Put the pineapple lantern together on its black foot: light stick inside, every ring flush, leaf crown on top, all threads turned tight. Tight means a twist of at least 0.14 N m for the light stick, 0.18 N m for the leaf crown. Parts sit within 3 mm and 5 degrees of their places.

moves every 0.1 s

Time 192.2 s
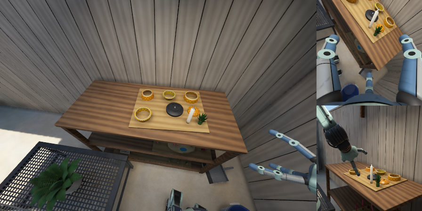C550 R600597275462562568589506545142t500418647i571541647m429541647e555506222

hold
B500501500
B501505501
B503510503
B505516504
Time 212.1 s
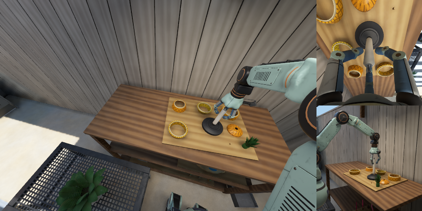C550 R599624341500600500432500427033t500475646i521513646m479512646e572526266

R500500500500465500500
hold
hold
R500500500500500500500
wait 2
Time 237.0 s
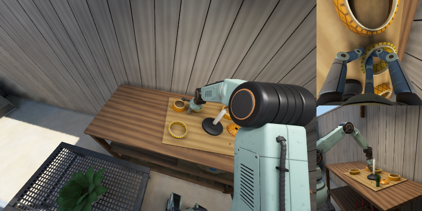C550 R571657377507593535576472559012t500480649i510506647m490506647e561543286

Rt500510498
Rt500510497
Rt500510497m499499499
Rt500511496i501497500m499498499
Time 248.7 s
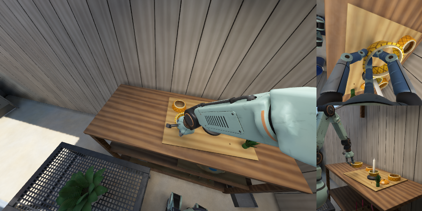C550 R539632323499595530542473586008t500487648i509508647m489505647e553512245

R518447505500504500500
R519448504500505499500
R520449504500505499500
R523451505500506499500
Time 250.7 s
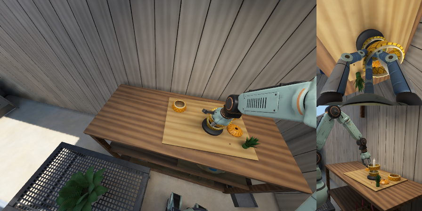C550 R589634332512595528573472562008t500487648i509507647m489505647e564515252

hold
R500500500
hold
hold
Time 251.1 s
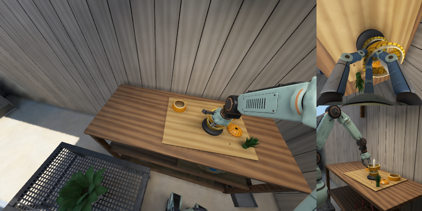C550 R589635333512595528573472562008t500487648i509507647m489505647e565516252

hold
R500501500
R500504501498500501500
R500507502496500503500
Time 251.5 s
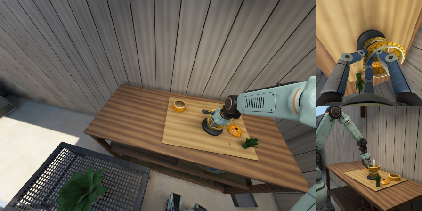C550 R589636333510596526574475563008t500487648i509507647m489505647e565516254

R499510502496500504500
R499511501497500503500
R500509501498500502500
R500506501
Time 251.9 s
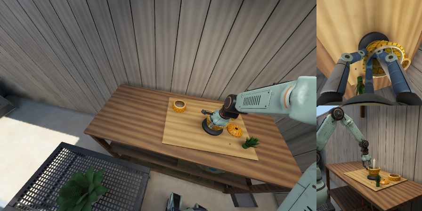C550 R588640333506597522575481564008t500487648i509507647m489505647e567519258

R500504500
R500502499500500500500
hold
hold
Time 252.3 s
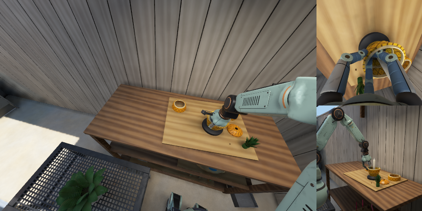C550 R588641333506597522575481564007t500488648i509507647m490505647e567519259

R501501501t500506497i501499500m500501500
R502500502t500502499m500501500
R503500502t500499500i501500500m499500500
R503500502t500497500i503501500m497500500
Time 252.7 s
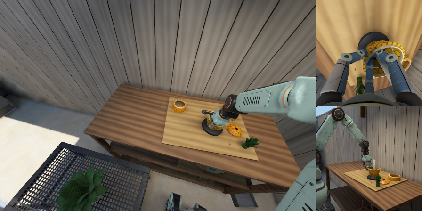C550 R589641334506597522575481564009t500486649i509508647m490506647e567520259

R502495501t500496500i505502500m494501500
R502488500t500485498i515507500m485508500
R502476500t500483497m486508500
R503465500500499500500t500487497i511504500m491506500
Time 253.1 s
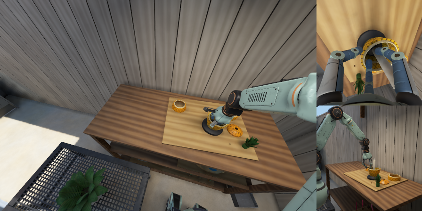C550 R590635334506597522575481564033t500473647i519513647m479511647e567518256

R506456503t500497499
R509451506499498500500t500503501
R513449509499497499500t500504501
R517451512499497499500
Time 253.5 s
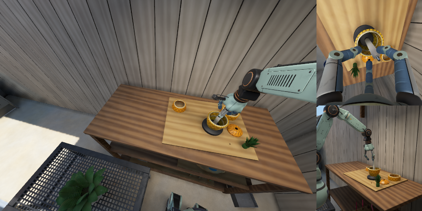C550 R595612337506597522572481567040t500472647i525514647m476514647e565514248

R523458517499496498500
R529465522499494498500
R536478527498493498500
R541490531498493497500
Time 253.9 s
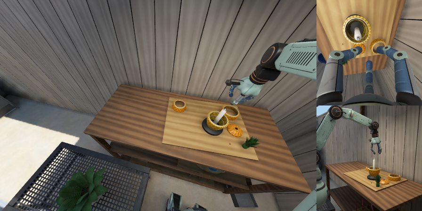C550 R608599346506598520565481573040t500472647i525514647m476514647e569517254

R542505532499493497500
R541516530499493497500
R537527527499493497500
R532535524499494497500
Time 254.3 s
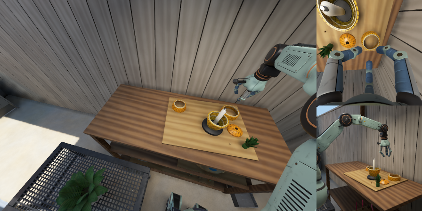C550 R625607358508598518556481580040t500472647i525514647m476514647e580530269

R527541521499495498500
R524545519500495498500
R522547517500496498500
R520548515500496498500
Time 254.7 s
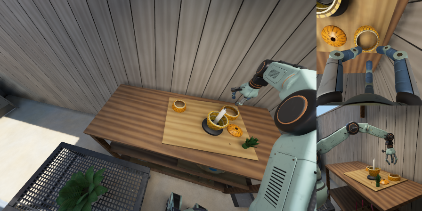C550 R636626366509598517550481584040t500472647i525514647m476514647e588545280

R516545511500497499500
R511538508500498499500
R506527505
R502517502
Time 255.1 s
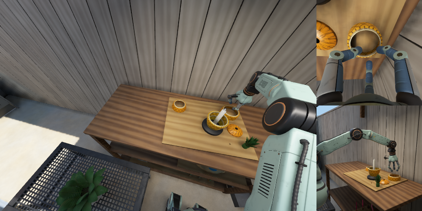C550 R640641369509598517548481586040t500472647i525514647m476514647e592557285

R500508500
hold
R500500500
hold
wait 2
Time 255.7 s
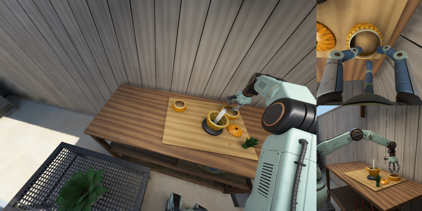C550 R640643369509598517548481586040t500472647i525514647m476514647e592558286

R500501500t500488500i510505500m490506500
R500503499t500477500i520511500m480512500
R500506499t500467500i529517500m471517500
R501508499t500463499i533519499m467519499
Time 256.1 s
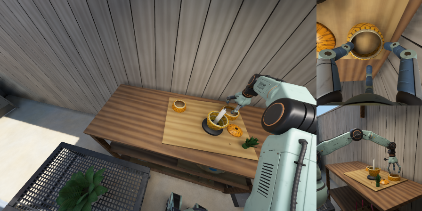C550 R640644369509598517548481586092t500445647i546527648m454527648e592558286

R501510499499500500500t500474500i526515499m474515499
R501512498t500485500m484509499
R500516498t500492499
R500519499499501499500
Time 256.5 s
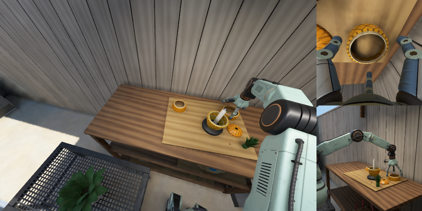C550 R641650368510598516548481586139t500423647i567538647m433539647e593560287

R500519500
R500519500500500500500t500501500
R500514499t500501500
R501508499
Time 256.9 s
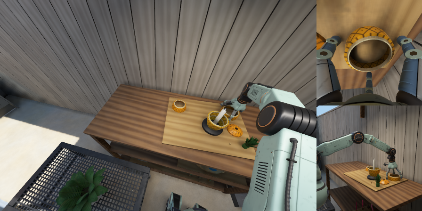C550 R641657368510598515548482586139t500422646i567538647m432539647e593563288

hold
hold
R500501501t500506501i496498500m505497500
Rt500512500i490495500m510494500
R500500502i490495500m510494500
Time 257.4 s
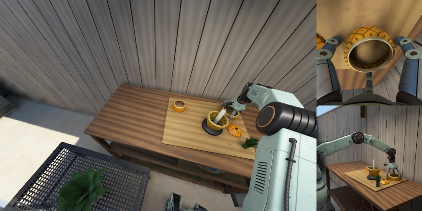C550 R641658368510598515548482586129t500427647i563536647m437536647e594564288

Rt500509500i491495500m510495500
R500500501t500502501i496497500m504498500
Rt500499502i495496501m505497501
Rt500506502i487492502m512493502
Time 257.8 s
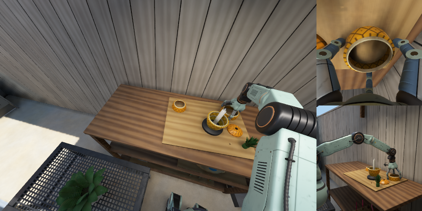C550 R641658369510598515548482586118t500432647i558533647m443533647e594565288

Rt500511502i482490502m518490502
Rm517491501
R500500500
R499496500m516492501
R498489499i484491501
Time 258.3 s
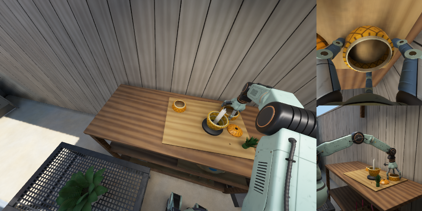C550 R641656368510598515548482586115t500432648i556532648m444531647e593564288

R496475497m516492501
R493463495500499499500
R490454493
R488450492500498500500
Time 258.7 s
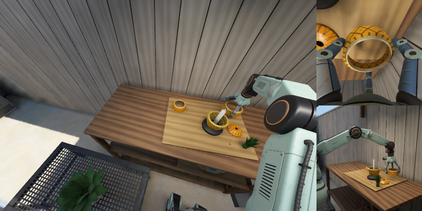C550 R637640366511598516547481586115t500431648i557531648m444531647e590554284

R487448491
R486448490500499501500
R486448490500498501500
R486449491
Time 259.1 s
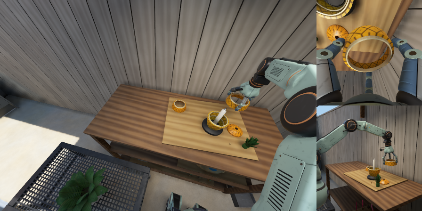C550 R631617362509598517545481587115t500431648i557531648m444531647e585540277

R483451489499498500500m515491501
R479455486499497500500
R472465481500497500500
R466477477500496500500
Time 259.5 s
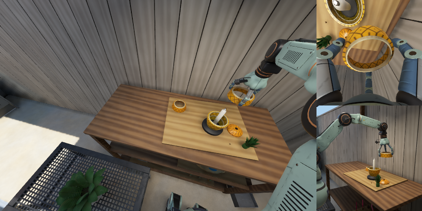C550 R620600355509598517541481589115t500431648i557531648m444531647e578529268

R460491473500495500500
R459504472500495501500
R463515474500496501500
R469524478500497500500
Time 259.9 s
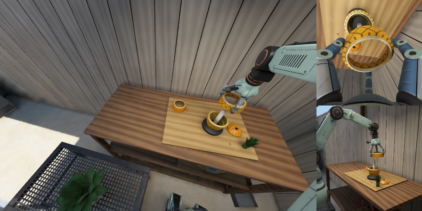C550 R604603344508598518535480592115t500431648i556531648m444530647e569518255

R478534485499498500500i485490501
R488539493499498501500
R496541497
R499539499
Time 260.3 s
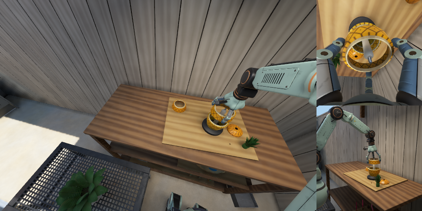C550 R599620341507598518533481593115t500431648i557531648m444530648e568518256

R500528500
R500518500
R500508500
R500503500
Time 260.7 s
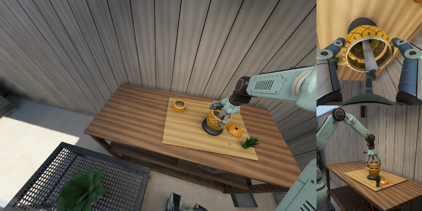C550 R599627341507598518533481593115t500431648i557531648m444530648e569520259

hold
Rm514490501
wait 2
R501501500
R501503500
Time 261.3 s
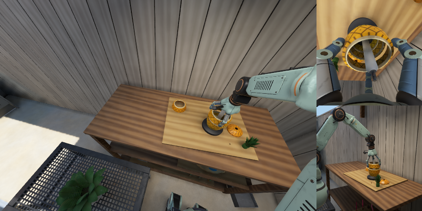C550 R599628341507598518533481593115t500431648i557531648m444530647e569521260

R502506500499500501500
R503508500498500501500
R502509501
R501508501499500501500
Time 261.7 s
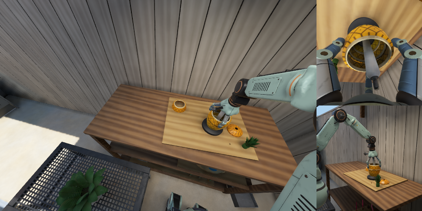C550 R600632341506599516533483593115t500431648i557531648m444530648e570522262

R500505500
R500503499
hold
R500500500
hold
Ri485489501
Rt500508501i489492501m511493501
Rt500503501i496497501m504498501
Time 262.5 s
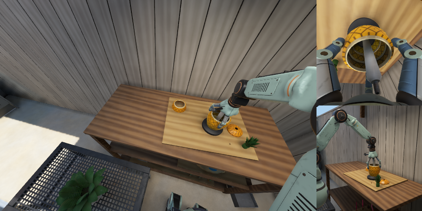C550 R600633341505599516533484593115t500431648i557530648m444530647e571523263

Rt500499500i501501500m499501500
Rt500497500i503502500m497502500
Rt500495500i504503500m496503500
Rt500492499i509507500m491506500
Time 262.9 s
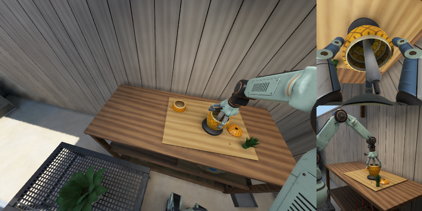C550 R600633341505599515533484593122t500427648i560532648m441532648e571523263

Rt500495499i507506499m493506499
Rt500498499m495505499
hold
Rt500501500
hold
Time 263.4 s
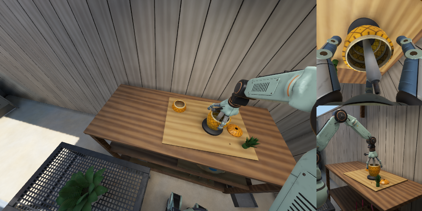C550 R600633341505599515533484593137t500423647i567538647m434538647e571523263

hold
R500499500
R500494500
R499488501
R495479504500496499500
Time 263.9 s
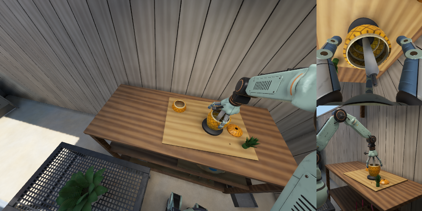C550 R599629342505599515533484593137t500423647i567538647m434538647e571522262

R488472510499491499500
R478474518499484498500
R469481526498477497500
R463488531498472497500
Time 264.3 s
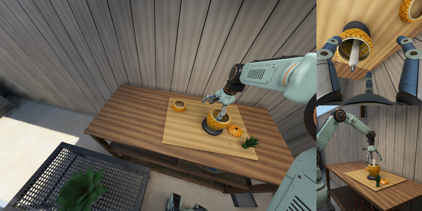C550 R589619350505599514505485599137t500423647i567538647m434538647e567522263

R460494534498469497500
R459500534498468497500
R459505534498468497500
R460511533499470498500
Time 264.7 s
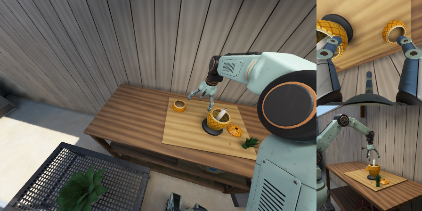C550 R573619364503599513463489592137t500423647i567538647m434538647e562529273

R462517532499471498500
R464523530499473498500
R467529528500475498500
R470534526500477498500
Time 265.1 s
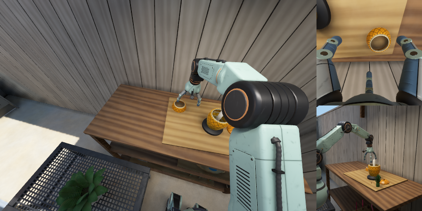C550 R556630378501599511426493567137t500423647i567538647m434538647e556542286

R473536523500479499500
R479536517500484499500
R485533512501489499500
R492525507501494500500
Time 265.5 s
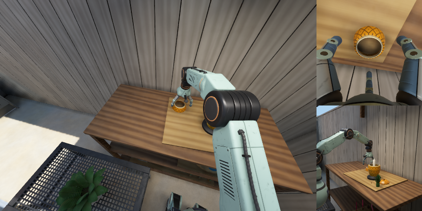C550 R548646385500599510413495549137t500423647i567538647m434538647e551556295

R497515503
R500507501500499500500
hold
hold
R500500500
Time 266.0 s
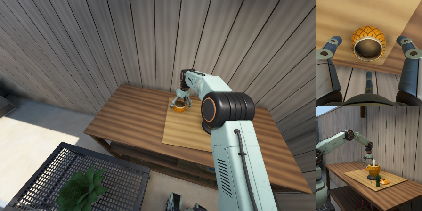C550 R547648386500599510412495547137t500423647i567538647m434538647e551559296

hold
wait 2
R501503500t500505500i496498500m504498500
R501506501
R502513502i496498500m504498500
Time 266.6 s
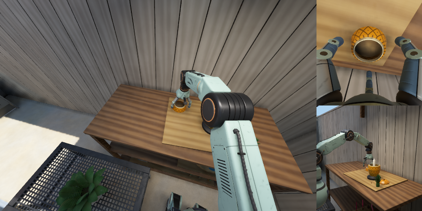C550 R548650386500599510412495547130t500427647i564536647m437536647e551560297

R502517502500501500500i498499501m502499501
R501519502t500506501i492495502m508495502
R500517501t500499500i498499500m502499500
R500512500t500505501i491495501m509495501
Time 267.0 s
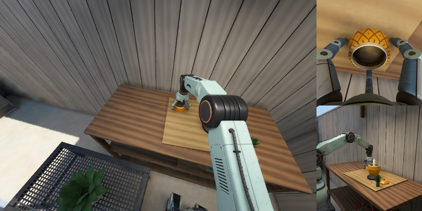C550 R548658386500599510413495548120t500430647i558533648m442533648e551564298

R500507500t500500499i501501499m499501499
Rt500499500i504503499m496502499
R500501500t500497499
Ri504502499
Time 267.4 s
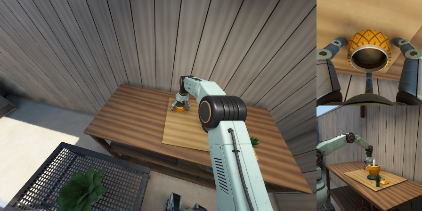C550 R548659387500599510413495548124t500429647i561535647m439535647e551565299

hold
Rt500509500i496498500m504498500
R500499501499499499500t500515500i490495500m510495500
Rt500513500i490494500
R500500501i491494500m509495500
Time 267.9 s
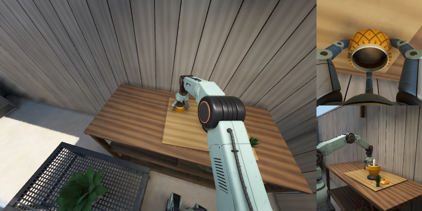C550 R548659387501600510412496547106t500441647i554532647m447531647e551566299

Rt500491500i501500500m503498500
Rt500497501i494496501m505497501
Rt500505501i487493500m512493500
Rt500513501i481489500m518490500
